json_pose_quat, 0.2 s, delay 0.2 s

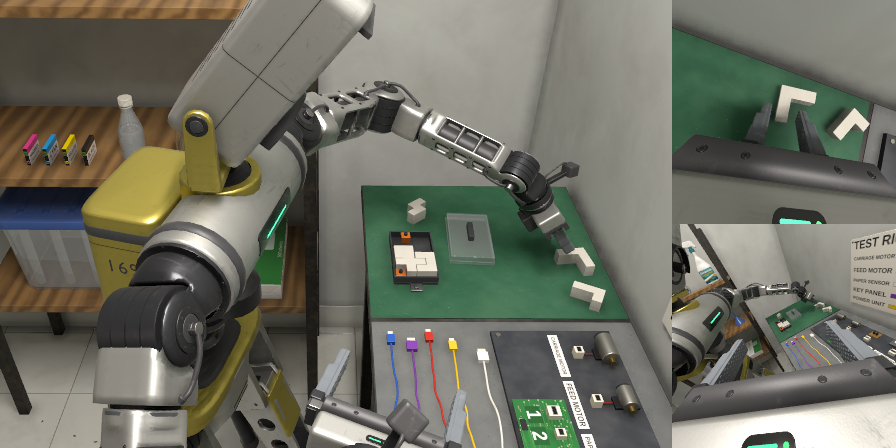R 319 -226 342, 4 98 -17, 99 -6 -12, 110. L 531 493 27, 54 22 -81, 39 -92 0, 35. Base. Camera 375 -684 880, -21 77 -60, 96 26 1
{"right": {"position": [0.319, -0.226, 0.342], "rotation": [0.474, -0.584, -0.494, -0.436], "gripper": 0.110}, "left": {"position": [0.531, 0.493, 0.027], "rotation": [0.060, -0.933, -0.188, -0.301], "gripper": 0.035}, "base": [0.000, 0.000, 0.000]}

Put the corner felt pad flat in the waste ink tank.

{"left": {"position": [0.531, 0.494, 0.022], "rotation": [0.060, -0.932, -0.189, -0.302]}}
